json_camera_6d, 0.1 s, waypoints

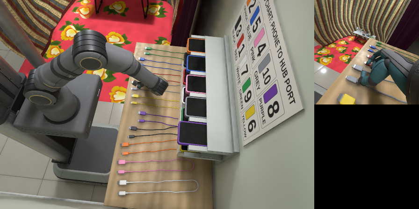R -90 -112 963, -53 32 79, 13 -88 45, 14, tips 14 21 90, 14 58 91, 5 37 63. Base. Camera 832, 4 -46 -89
{"arm": {"position": [-0.090, -0.112, 0.963], "rotation": [-0.837, -0.342, -0.428, 0.133, -0.885, 0.446], "gripper": 0.014, "thumb": [0.014, 0.021, 0.090], "index": [0.014, 0.058, 0.091], "middle": [0.005, 0.037, 0.063]}, "base": [0.000, 0.000, 0.000]}

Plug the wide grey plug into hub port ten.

{"arm": {"position": [-0.103, -0.115, 0.974], "rotation": [-0.836, -0.345, -0.427, 0.135, -0.883, 0.449], "gripper": 0.010, "thumb": [0.014, 0.023, 0.090], "index": [0.014, 0.057, 0.091], "middle": [0.005, 0.037, 0.063]}, "base": [0.001, 0.000, 0.000]}
